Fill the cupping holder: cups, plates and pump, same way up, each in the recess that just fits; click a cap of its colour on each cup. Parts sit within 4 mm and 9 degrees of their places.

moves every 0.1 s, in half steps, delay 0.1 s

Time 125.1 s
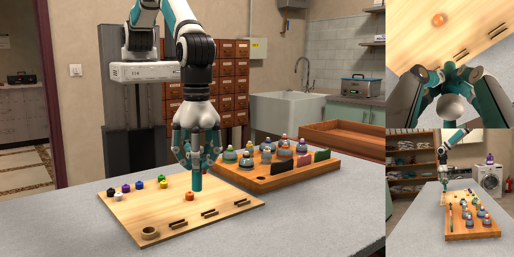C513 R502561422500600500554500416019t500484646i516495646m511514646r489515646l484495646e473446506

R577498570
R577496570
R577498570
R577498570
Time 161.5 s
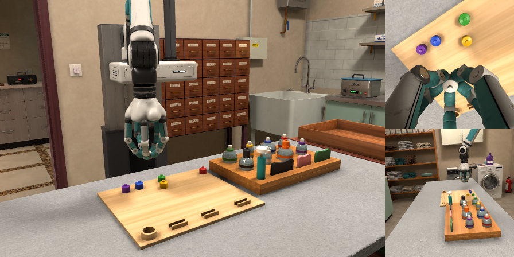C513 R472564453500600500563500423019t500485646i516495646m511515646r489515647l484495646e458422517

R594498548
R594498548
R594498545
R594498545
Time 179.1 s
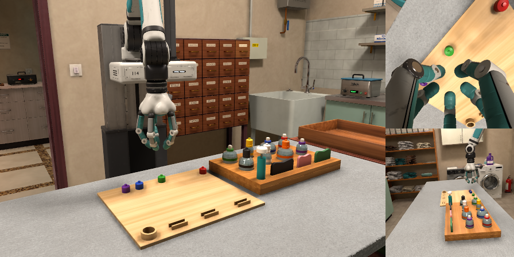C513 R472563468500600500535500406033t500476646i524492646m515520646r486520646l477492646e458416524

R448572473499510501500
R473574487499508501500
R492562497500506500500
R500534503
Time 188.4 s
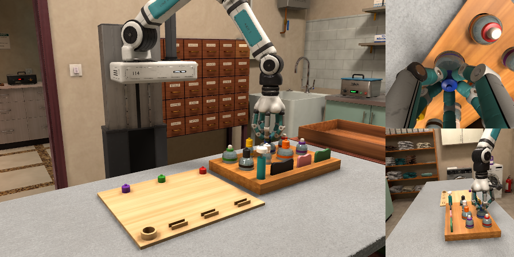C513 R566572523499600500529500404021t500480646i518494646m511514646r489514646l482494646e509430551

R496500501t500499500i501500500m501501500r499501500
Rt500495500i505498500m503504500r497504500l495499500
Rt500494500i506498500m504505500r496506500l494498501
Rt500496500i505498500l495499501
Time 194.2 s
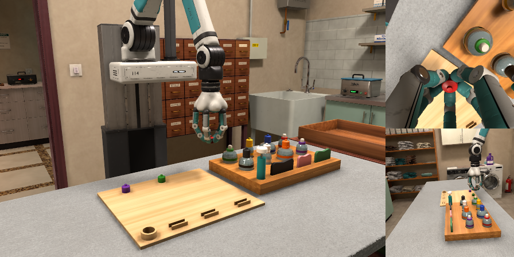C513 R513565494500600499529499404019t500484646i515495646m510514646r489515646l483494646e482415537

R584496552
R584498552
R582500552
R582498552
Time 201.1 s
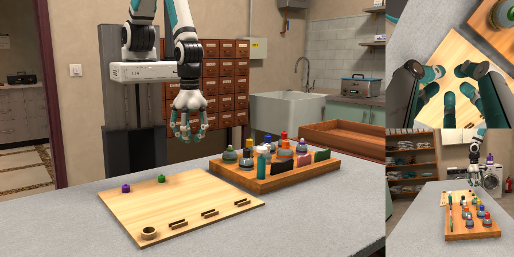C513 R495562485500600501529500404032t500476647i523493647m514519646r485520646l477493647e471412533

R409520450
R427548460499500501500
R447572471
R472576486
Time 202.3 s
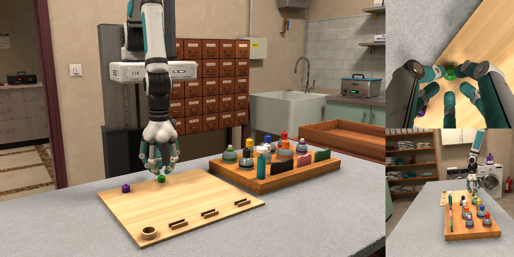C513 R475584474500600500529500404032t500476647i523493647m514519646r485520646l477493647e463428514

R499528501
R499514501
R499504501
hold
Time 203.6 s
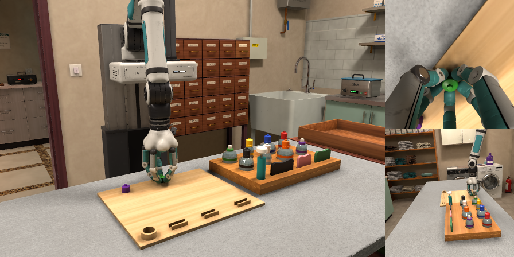C513 R475589474500600500529500404021t500483648i517495648m511515648r489515648l483495648e464433511

Rt500508495i488504492m494491493r506491493l512503492
Rt500509495i486504492m492489492r508489493l514504492
R499494501m493489493r507490494l513504493
R499478501i487504493m493490494
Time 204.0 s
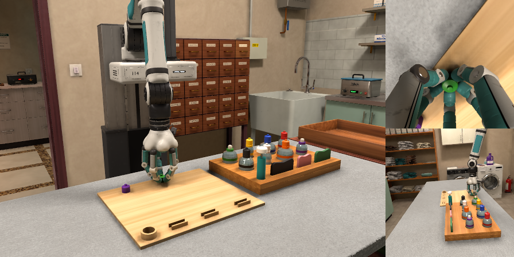C513 R475590474500600500529500404019t500483646i516495647m510514646r489514646l484495647e464433511

R499456501r507491494
R499426501
R504406504
R525408514
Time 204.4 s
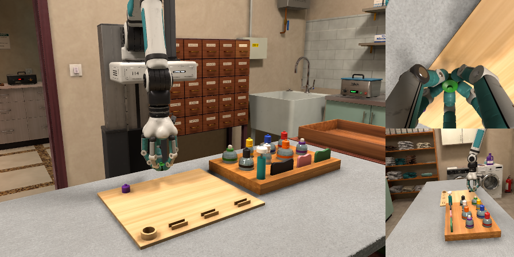C513 R475580473500600500529500404019t500483646i516495647m510514646r489514646l484495647e463425516

R551424526
R575454536
R589478545
R593492546
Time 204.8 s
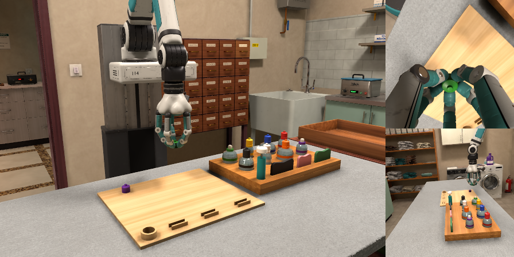C513 R486564479500600500529500404019t500483646i516495647m510514646r489514646l484495647e466414528

R591498548
R591500548
R591498548
R591500545
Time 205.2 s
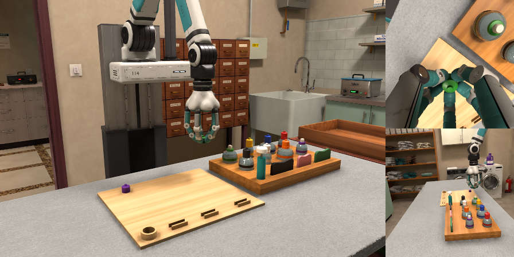C513 R510564490499600500529500404019t500483646i516495647m510514646r489514646l484495647e477414534

R587502543
R573508537
R552514530
R525508514
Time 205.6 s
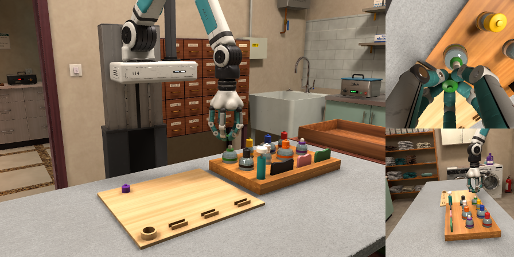C513 R528565499499600500529500404019t500483646i516495647m510514646r489514646l484495647e487417539

R504502504
hold
Rm494489494r507492495l512505494
hold
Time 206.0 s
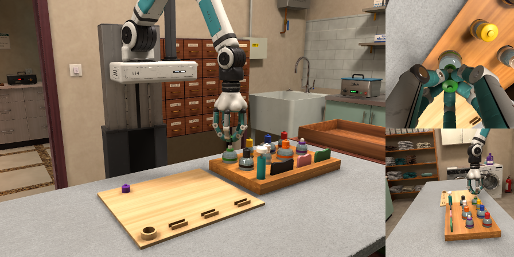C513 R530566500499600500529500404019t500483646i516495647m510514646r489514646l484495647e489418539

R499508501
R499518501
R497518500501500499500
R496516501
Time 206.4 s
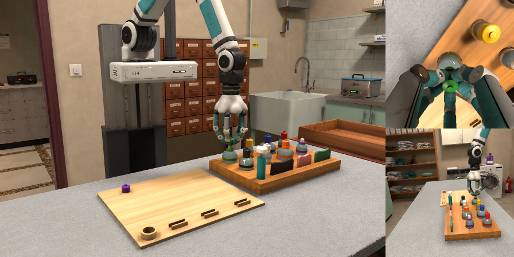C513 R530568500500600500529500404019t500483646i516495647m511514646r490515646l484495647e490419538

R496516501
R497518503
R499522501
R499526501
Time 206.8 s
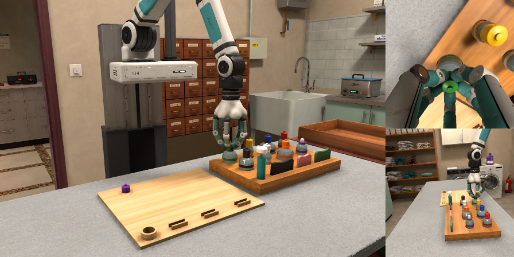C513 R530572500500600501529500404019t500484646i516495646m511514646r490515646l484495647e492422536

R497524503m493490494r507491494l513504493
R496524501
hold
hold
R497502503
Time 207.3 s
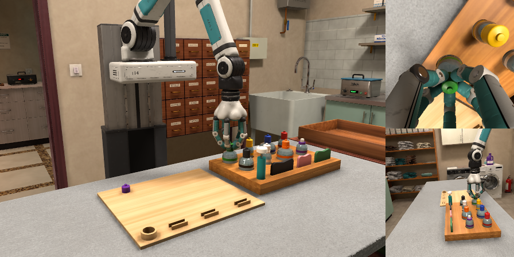C513 R530573500501600500529500404018t500484646i516495646m510514645r490514645l484495646e492423536

R497484503
R497484500
R496488501
R494494503
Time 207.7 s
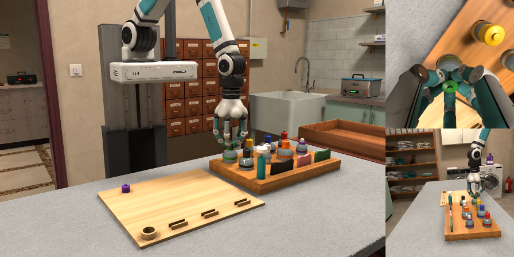C513 R530571500500600501529501404019t500483646i516495646m510514646r490514646l484495647e491421537

hold
hold
R499506501t500506497i491503495m495493496r505493496l509503495
R499512501t500502499i497501499m498498499r501498499l503501499
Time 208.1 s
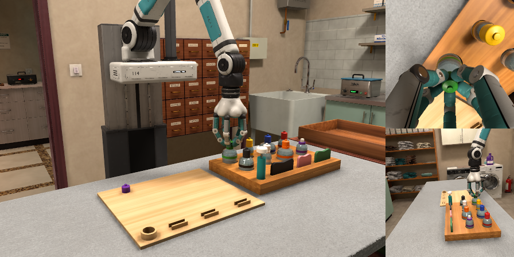C513 R530571500500600501529501404019t500483646i516495646m510514646r490514646l484495647e491421537

R497508500t500499500i501500500m500501500r500501500l499500500
hold
Rt500499500i501500500m501501500r500501500
Rr499501500l499500500
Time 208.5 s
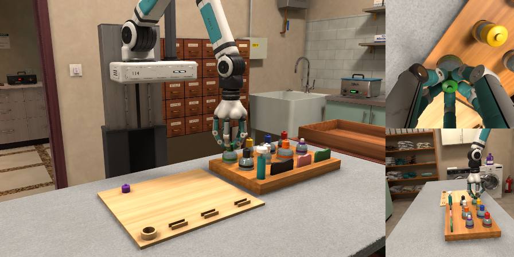C513 R530572500500600501529501404023t500482647i518494647m511516646r489516646l482495647e492422536

Rt500497500i503499500m502502500r498503500l497499500
Rt500494500i507497500m504505500r496505500l492497500
Rt500494500l494498499
Ri504498500m502503500l496498500
Rr499501501
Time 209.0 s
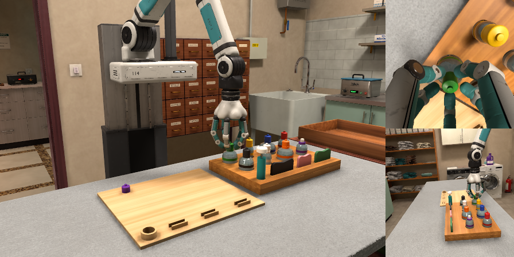C513 R530573500500600501529501404033t500476647i523492647m515520646r485520646l476493646e492422536

Rt500499500
R499494501t500501500i499501500m499499500l501500500
R499470501t500501500r501499500
R492446497
R458450480
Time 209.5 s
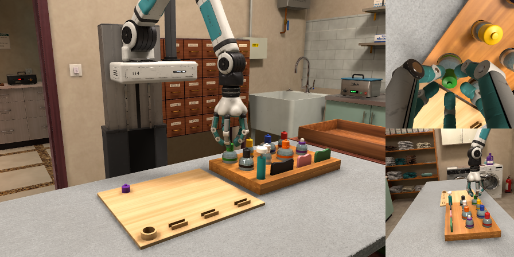C513 R530568500500600500529500404033t500476646i523492647m514520646r485521647l476492647e491420537

R424466460
R407482448
R404494448
R404498448499500501500
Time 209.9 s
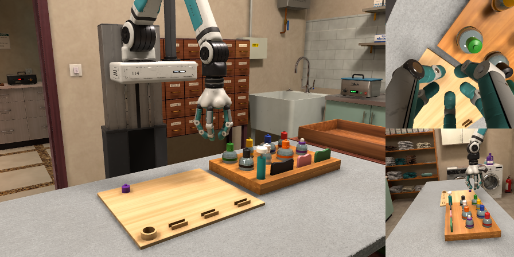C513 R514562491500600501529501404033t500476646i523493647m514520646r486520647l477492646e481414536

R404498448
R403498447
R402500448
R402500448
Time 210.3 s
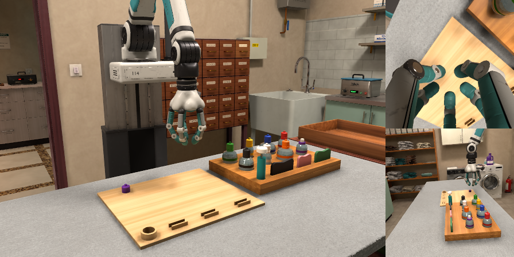C513 R493562479500600500529500404033t500476646i523493647m514520646r486520647l477492646e470414530

R404498448
R406498447
R404500448
R404508448
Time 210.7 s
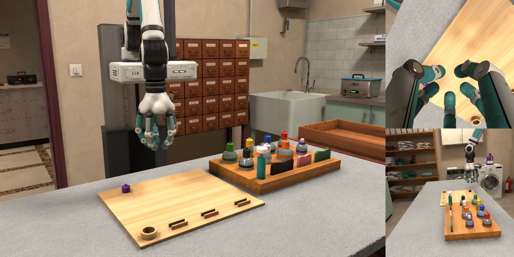C513 R472562467500600500529500404033t500476646i523493647m514520646r486520647l477492646e459415524

R410522451
R425548461499500501500
R447570471
R472574486
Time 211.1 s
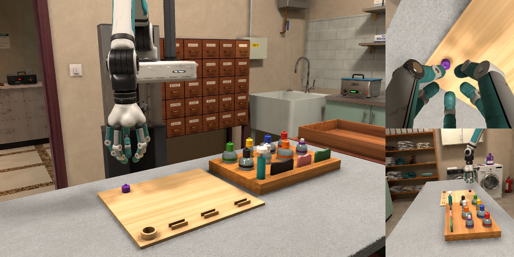C513 R454570457500600500529500404033t500476646i523493647m514520646r486520647l477492646e450422516

R492562497
R500534503
R501510504
R500498503
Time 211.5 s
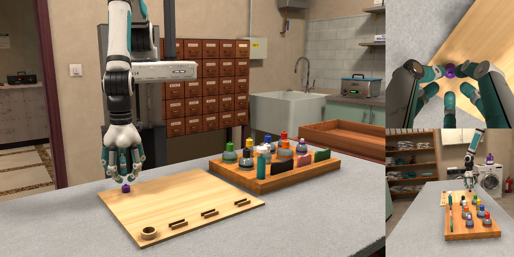C513 R452581456500600500529500404033t500476646i523493647m514520646r486520647l477492646e448431509

hold
hold
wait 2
R501498501
hold
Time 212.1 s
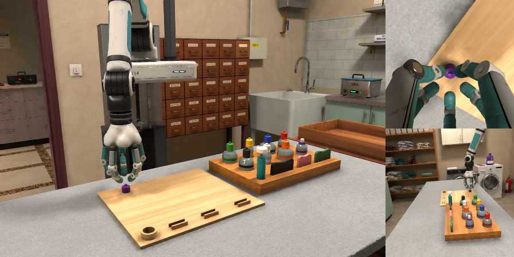C513 R452581456500600500529500404033t500476646i523493647m514520646r486520647l477492646e448431509

hold
hold
R499518501
R499536501
R500538503
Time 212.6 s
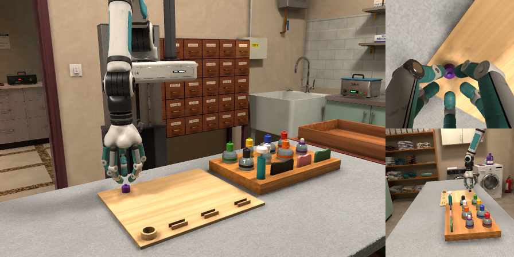C513 R452583456500600500529500404033t500476646i523493647m514520646r486520647l477492646e449433508

R500528503
R499514501
hold
hold
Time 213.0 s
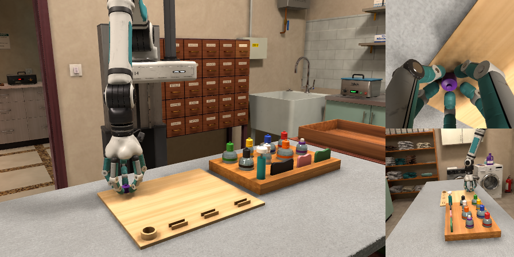C513 R452589456500600500529500404033t500476646i523493647m514520646r486520647l477492646e449437505

hold
R500500503t500503500i496501500m498498500r502497500l503501500
Rt500505500i495502500m498496500r503496500l504502500
Ri495502500m498496500r503496500l505502500
Rt500505500i494502500m497496500r503495500l505502500
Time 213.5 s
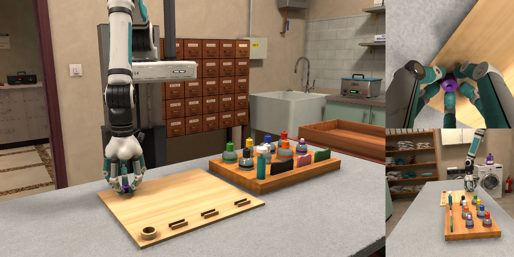C513 R452590456500600500529500404028t500478647i521493647m513518646r487518647l479493647e449438505

Rt500505500i494502500m497496500r503495500l505501500
Rt500505500i494502500m497496500r503495500l505502500
Rt500502499i496501498m498498499r502497498l503501499
Rt500505497i492502495m496494496r505493495l508502496
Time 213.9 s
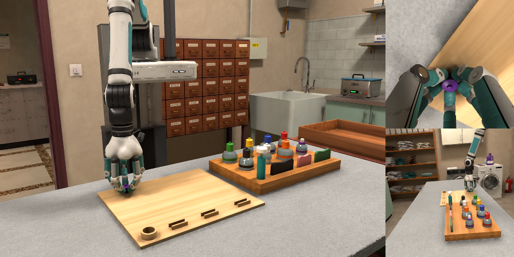C513 R452590456500600500529500404021t500482647i517495648m511515647r489515648l482494647e449437505

Rt500508495i487504492m493491493r508489492l512504493
Rt500509495i487504492m493490493r508489492l513504492
R499486501l512504493
R499466501
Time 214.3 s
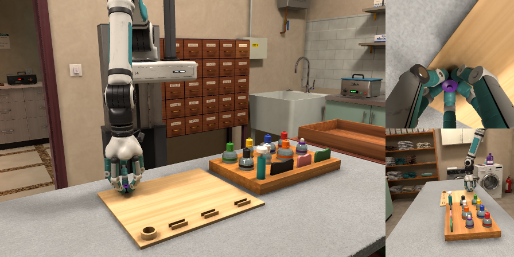C513 R452590456500600500529500404019t500483647i516495647m510514646r489514647l483494647e449438505

R499440501
R501412501
R517404509
R542414520
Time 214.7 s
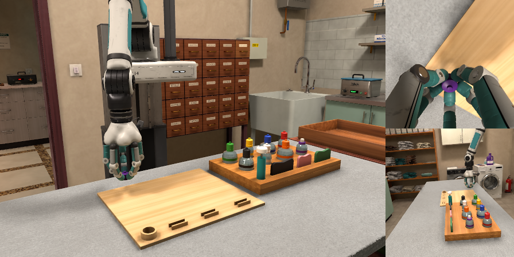C513 R452577456500600500529500404019t500483646i516495647m510514646r489514646l484494647e448428511

R568440532
R586468539
R594488542
R597496542
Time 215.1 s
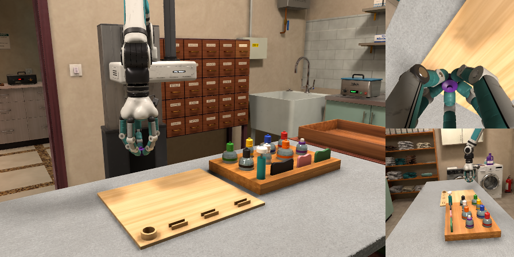C513 R466564462499600499529500404019t500483646i516495647m510514646r489514646l484494647e455418521

R596498543
R596498546
R596498543
R596498543
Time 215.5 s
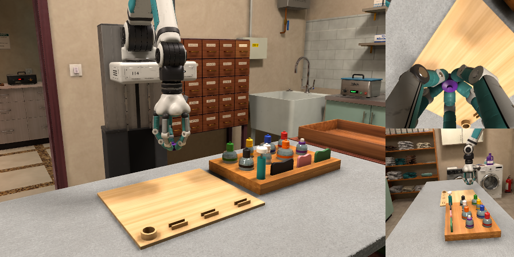C513 R488563472499600500529500404019t500483646i516495647m510514646r489514646l484494647e467417526

R596498543
R596498543
R594498542
R593500543r508491494l511505493
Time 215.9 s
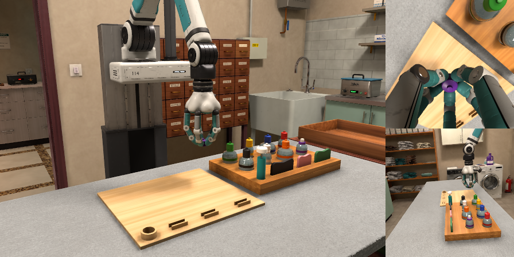C513 R507563480499600500529500404019t500483646i516495647m510514646r489514646l484494647e478417531

R593500543
R593498543
R596496543
R596498543
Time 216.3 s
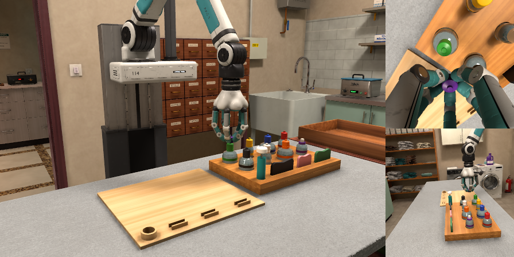C513 R531563491499600500529500404019t500484646i516495647m510514646r490515646l483495646e488420536

R594498542
R593498543
R594498542
R594498542
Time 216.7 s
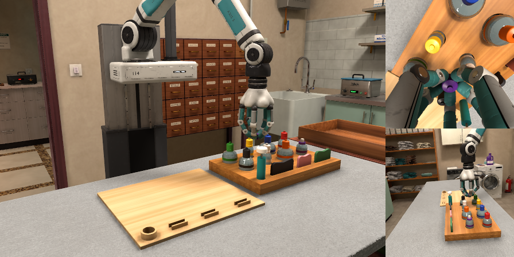C513 R553563500499600500529500404019t500484646i516495647m511514646r490515646l483495646e499425541

R594498542
R593498543
R594498545
R596498543
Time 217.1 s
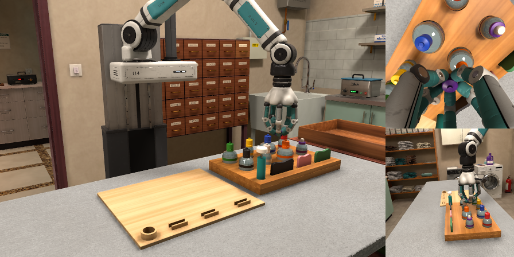C513 R572563508499600500529500404019t500484646i516495647m511514646r490515646l483495646e509432547

R584504538
R566512530i488505493r507490494l511503494
R539512520
R514504509
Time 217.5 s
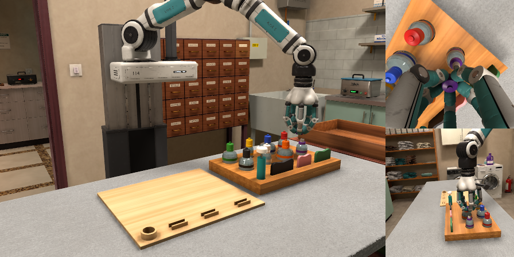C513 R592565517499600500529500404019t500484646i516495647m511514646r490515646l483495646e517443551

hold
hold
hold
hold
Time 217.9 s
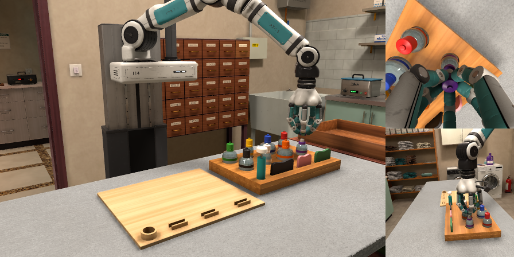C513 R596566519500600500529500404019t500484646i516495647m510514646r489514646l483495646e518444551

hold
hold
R494496500
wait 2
R499498501
R499500501
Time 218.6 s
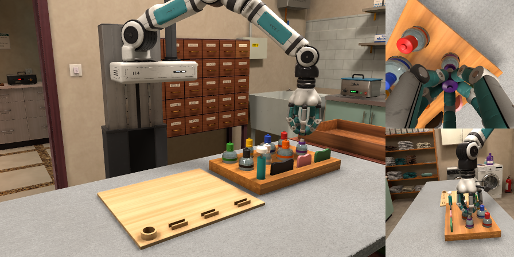C513 R596566519500600500529500404019t500484646i516495647m510514646r489514646l483495646e518444551

R497510503501500499500
R497518503
R497518500501500499500
R497514500r508491494l510505495
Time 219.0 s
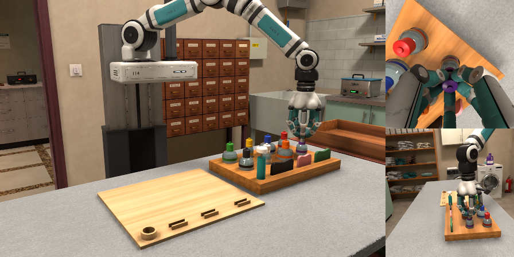C513 R596569519500600501529501404019t500484646i516495647m510514646r489514646l483495646e519446551

R497514500
R496518501
R497522500
R497528500
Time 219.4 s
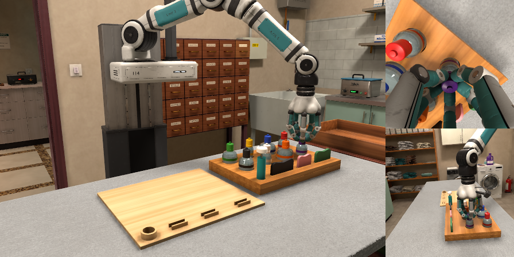C513 R596572519501600501529501404018t500484646i515495646m510514646r489515646l483495646e520448550

R496528501t500507496i488504493r508489493l512503493
hold
hold
R496502501
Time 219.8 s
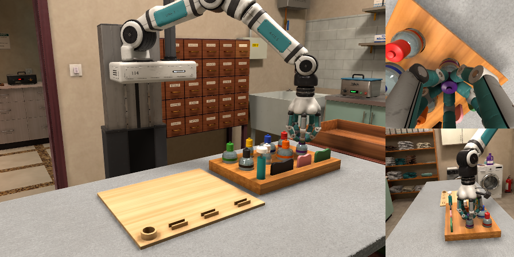C513 R596573519501600500529500404018t500483646i515495646m510513645r489514646l483494646e520449550

R496484501
R496482501
hold
hold
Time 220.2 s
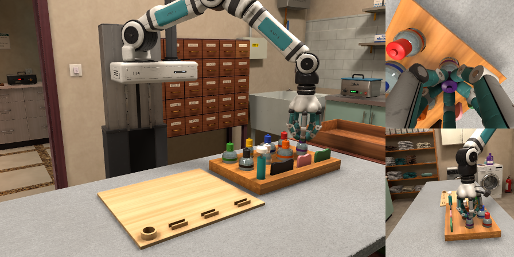C513 R596571519500600501529501404018t500483646i515495646m510514645r489514646l483494646e520448551

hold
Ri488504494r508491494l511504495
R499504501t500504498i494502497m497496497r504495497l505502497
R499510501t500499500i499500500m500500501r500499500l500500499
R496508501i501500500m500501500r499500500l499500500
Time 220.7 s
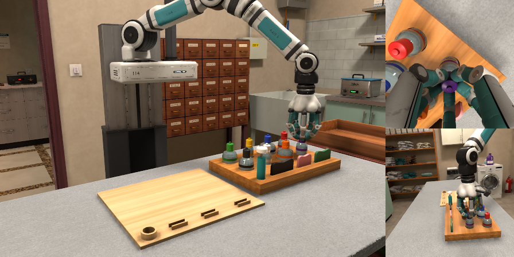C513 R596571519501600501529501404019t500483646i515495646m510514645r489514646l483494646e519447551

Rt500499500m500501500r500501500
Ri501500500m501501500r500501500l499500500
Rt500499499i501499499m501501499r499501499
Rt500495500i506498500m503504500r497504500l495498500
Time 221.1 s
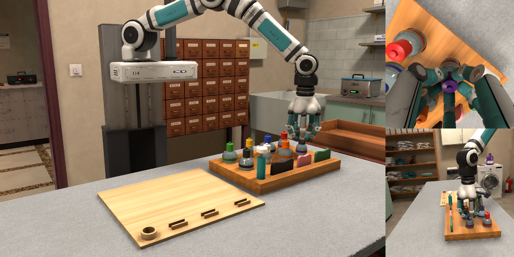C513 R596572519500600501529501404023t500481646i517494647m511516646r488516647l481494646e520448550

Rt500494500i507498499m504505500r497505499
Ri506498500r498504500
hold
Ri501500501r500501501
